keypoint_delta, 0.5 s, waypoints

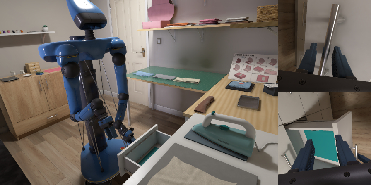R -198 610 853, 40 85 -35, -64 53 55, 45. L -66 824 1017, 65 53 -55, 40 -85 -34, 34. Base. Camera 1380, -2 36 93, 100 6 0

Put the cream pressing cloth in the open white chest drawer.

R500500500 L489472525499502501498502502 B500500500
